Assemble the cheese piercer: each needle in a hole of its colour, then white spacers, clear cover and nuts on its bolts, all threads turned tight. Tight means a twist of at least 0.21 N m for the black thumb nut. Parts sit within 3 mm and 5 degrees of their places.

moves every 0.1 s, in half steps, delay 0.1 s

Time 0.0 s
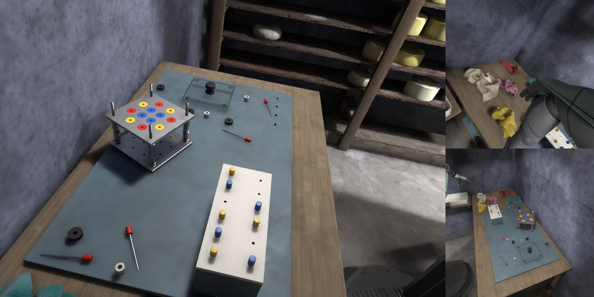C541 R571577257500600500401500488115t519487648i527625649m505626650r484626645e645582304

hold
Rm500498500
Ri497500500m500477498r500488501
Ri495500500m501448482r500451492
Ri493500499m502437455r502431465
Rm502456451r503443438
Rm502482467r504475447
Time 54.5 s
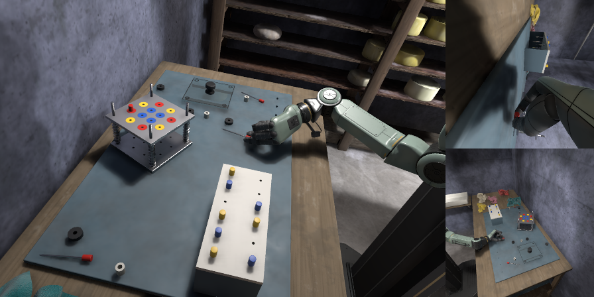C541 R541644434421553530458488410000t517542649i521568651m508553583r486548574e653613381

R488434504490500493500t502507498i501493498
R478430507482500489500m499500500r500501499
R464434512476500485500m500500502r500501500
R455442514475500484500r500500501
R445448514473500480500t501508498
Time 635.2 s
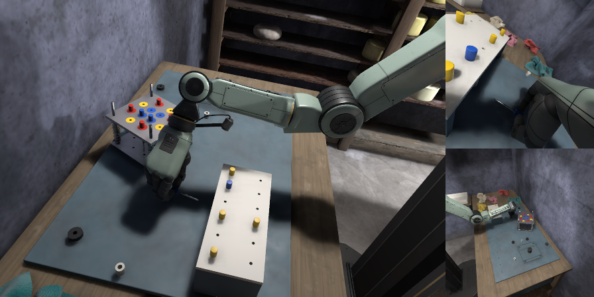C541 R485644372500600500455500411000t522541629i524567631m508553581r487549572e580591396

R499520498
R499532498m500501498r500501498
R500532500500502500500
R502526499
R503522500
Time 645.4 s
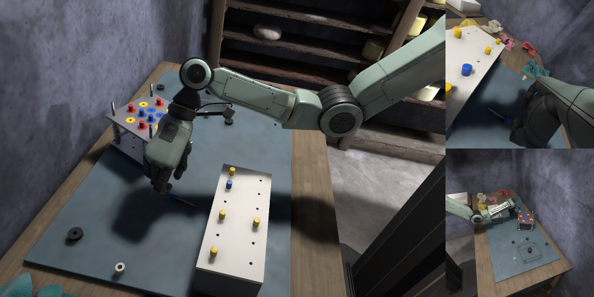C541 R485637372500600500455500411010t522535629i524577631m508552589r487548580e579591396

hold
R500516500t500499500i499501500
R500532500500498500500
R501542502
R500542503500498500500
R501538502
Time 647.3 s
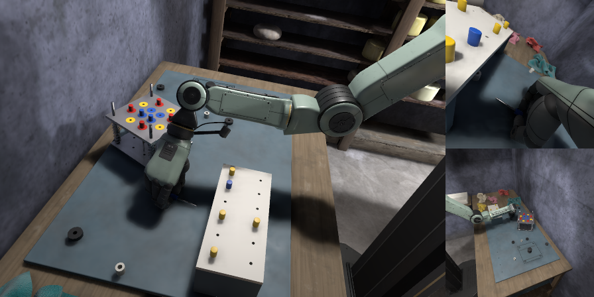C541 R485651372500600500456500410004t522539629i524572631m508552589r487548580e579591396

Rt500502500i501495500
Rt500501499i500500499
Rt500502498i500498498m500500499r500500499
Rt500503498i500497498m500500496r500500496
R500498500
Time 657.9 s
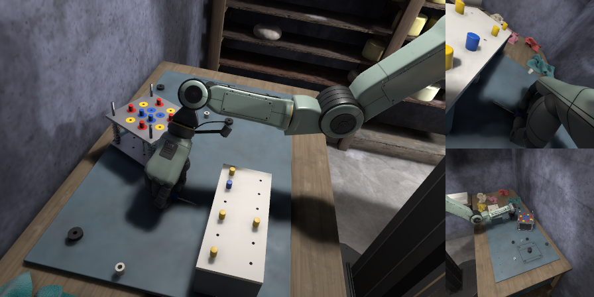C541 R485649372500600500455500411010t522535628i524577631m508552589r487548580e580591396

R500452500
R500456500
R500464500
R500480500
hold
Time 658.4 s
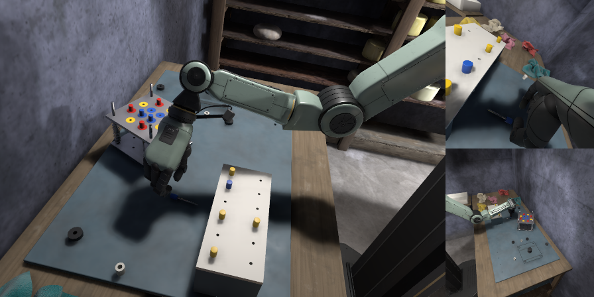C541 R485638372500600500455500411010t522535628i524577631m508552589r487548580e579591396

hold
R500516500500496500500t500499500i499501500
R500530503500490500500
R500540503500488500500
R500542503498488501500
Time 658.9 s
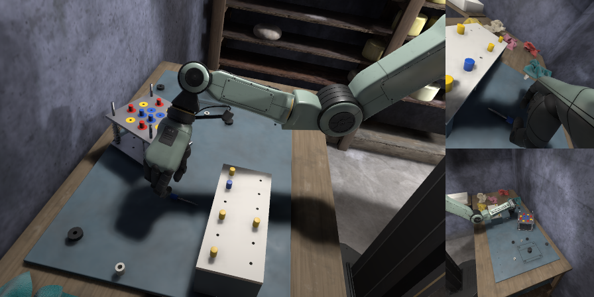C541 R485640372500600500458500409011t522535628i523578631m508552589r487548580e578590396

R500538500
R500530500500498500500
R502524499
R500518500
R500510500
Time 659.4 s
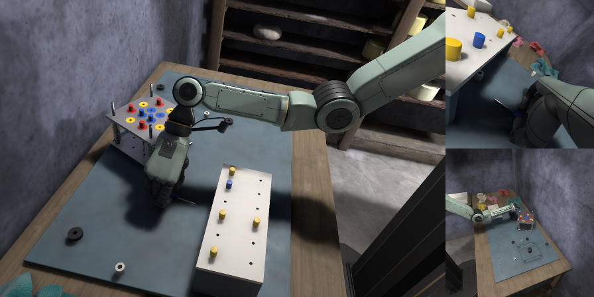C541 R485650372500600500464500407012t522535628i523578631m508552589r487548580e577589396

hold
hold
Rt500501500i500498500
Rt500505500i500495500
hold
Ri500495500
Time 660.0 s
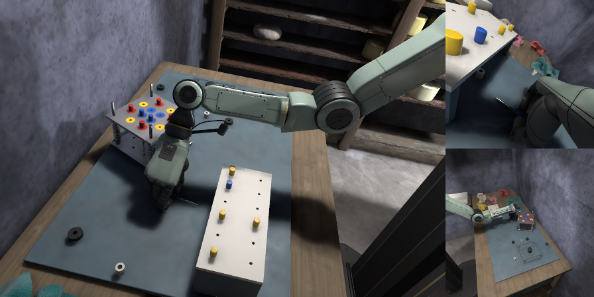C541 R485651372500600500463500407007t522537628i524575631m508552589r487548580e577589396

Ri500495500
Ri500495500
Rt500501500i501495500
Rt500503500i500495500
Rt500499500i500499500
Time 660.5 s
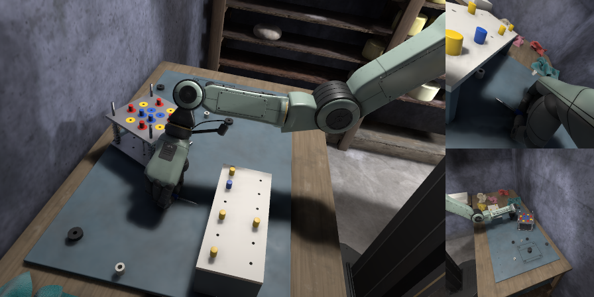C541 R485651372500600500463500407001t522540629i524568631m508552589r487548580e577589396

Rt501502499i501498498m500500499r500500499
R501500502t501503498i501497497m500499496r500500496
R500492500
R500482500t500504499i500497499m500500496r500500496
R500478500m500500496r500500497
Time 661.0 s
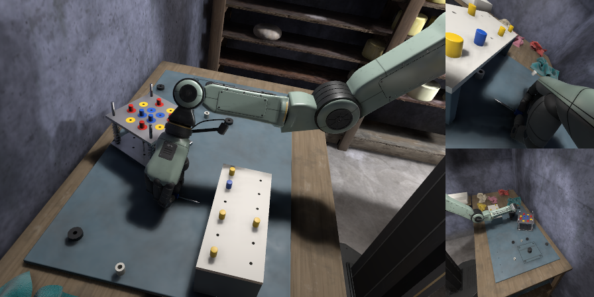C541 R485650372500600500463500407000t522540628i525567630m508552586r487548576e577589396

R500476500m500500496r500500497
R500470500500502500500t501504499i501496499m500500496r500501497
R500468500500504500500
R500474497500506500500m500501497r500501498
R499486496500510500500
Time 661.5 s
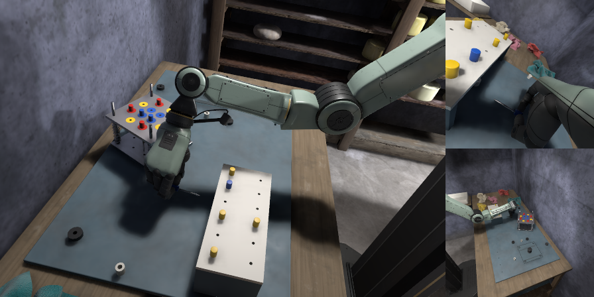C541 R485642372500600500461500408000t522541629i525567631m508552580r487549571e578590396

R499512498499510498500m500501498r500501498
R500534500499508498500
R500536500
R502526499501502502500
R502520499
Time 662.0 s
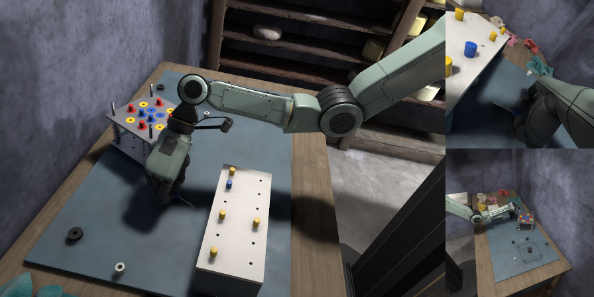C541 R485648372500600499455500411000t523542628i525565630m508553578r487551569e579591396

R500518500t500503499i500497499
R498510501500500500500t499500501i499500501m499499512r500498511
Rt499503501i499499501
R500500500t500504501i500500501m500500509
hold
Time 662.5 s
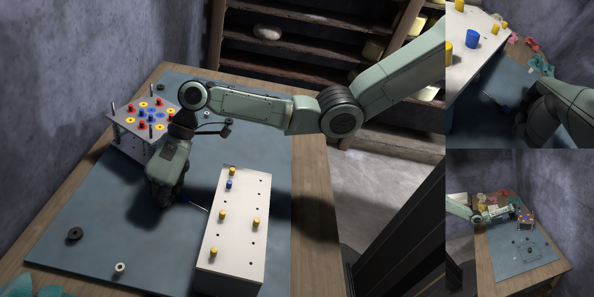C541 R485651372500600500455500411000t522546628i525563631m508552588r487548579e580591396

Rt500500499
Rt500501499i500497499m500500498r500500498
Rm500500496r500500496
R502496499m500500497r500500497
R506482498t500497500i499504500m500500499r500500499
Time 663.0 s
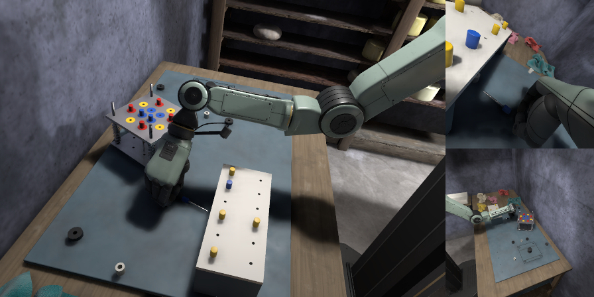C541 R485651371500600500455500411000t522547628i525562631m508552586r487549577e580591396

R513466498t500491501i499511500m500500502r500500502
R519450496500502500500t500488502i498515500m500500503r500500503
R524444495t500491501
R522450496t500496499
R519468496
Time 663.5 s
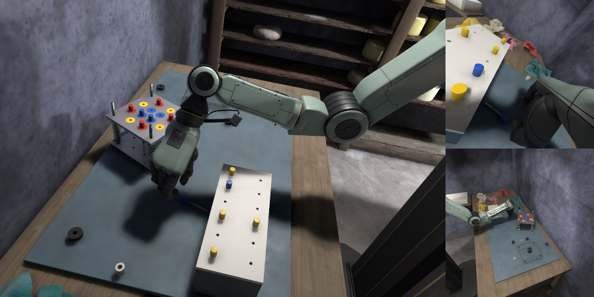C541 R490639370499600500454500411010t522535630i523577631m508552589r487549579e584594395

R512492496500502497500
R506506498
hold
hold
hold
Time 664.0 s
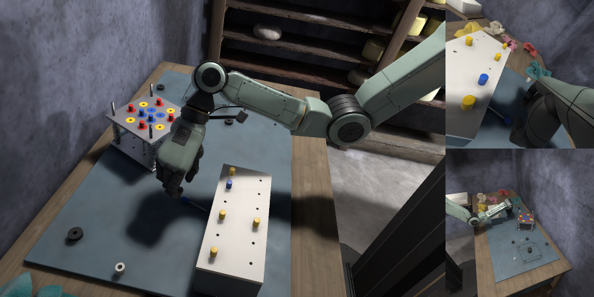C541 R492637370500600500453500412011t522535628i523578631m508552589r487549580e586596395

R500516500
R500532500498502501500
R501540502498504501500
R501542502
R503538500
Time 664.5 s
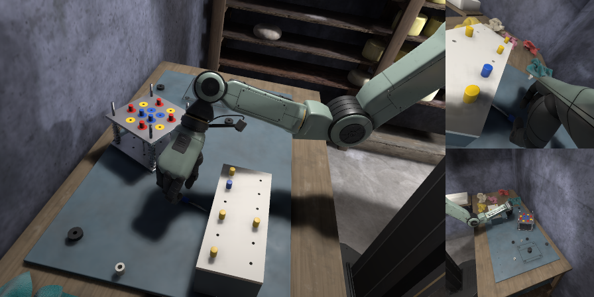C541 R492644370500600499452500412011t522535628i523578631m508552589r487549580e587597395

R502532499
R500524500
R500516500
hold
R500502500
